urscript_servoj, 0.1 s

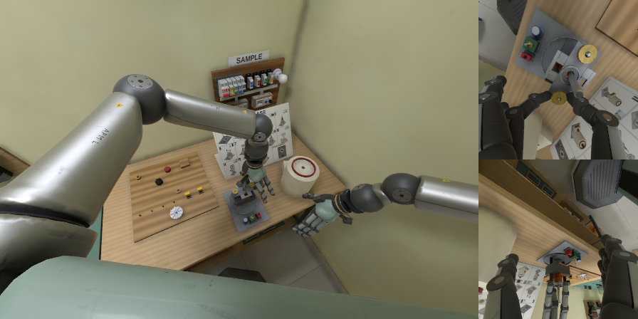R joints 93 69 -125 125 -37 -4 -29, 400 -207 947, 11 46 -88, -97 25 1, 126, tips 0 -76 145, 23 74 147, 0 74 147, -23 74 146. L joints 94 7 -113 90 -68 3 48, 495 -4 959, 0 0 -100, 58 82 0, 23, tips 0 23 144, 23 -85 141, 0 -18 146, -23 -89 140. Torso joints 852. Base. Head 7 51. Camera 131 7 1573, 62 7 -78, 11 -99 0
servoj([1.6151, 1.2114, -2.1776, 2.1886, -0.6374, -0.0760, -0.5056]) # right
rq_move(0) # right
set_thumb([0.000, -0.076, 0.145]) # right
set_index([0.023, 0.074, 0.147]) # right
set_middle([0.000, 0.074, 0.147]) # right
set_ring([-0.023, 0.074, 0.146]) # right
servoj([1.6334, 0.1221, -1.9708, 1.5791, -1.1785, 0.0528, 0.8405]) # left
rq_move(208) # left
set_thumb([0.000, 0.023, 0.144]) # left
set_index([0.023, -0.085, 0.141]) # left
set_middle([0.000, -0.018, 0.146]) # left
set_ring([-0.023, -0.089, 0.140]) # left
set_torso([0.852])
set_base([0.000, 0.000, 0.0000])
set_head([0.1151, 0.8897])

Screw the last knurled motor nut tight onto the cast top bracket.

servoj([1.6144, 1.2113, -2.1780, 2.1881, -0.6367, -0.0761, -0.5065]) # right
set_middle([0.000, 0.074, 0.146]) # right
servoj([1.5975, 0.1346, -1.9239, 1.5673, -1.2236, 0.0233, 1.1662]) # left
rq_move(244) # left
set_thumb([0.000, 0.016, 0.142]) # left
set_index([0.023, -0.097, 0.134]) # left
set_middle([0.000, -0.007, 0.142]) # left
set_ring([-0.023, -0.100, 0.132]) # left
set_base([0.000, 0.000, 0.0002])
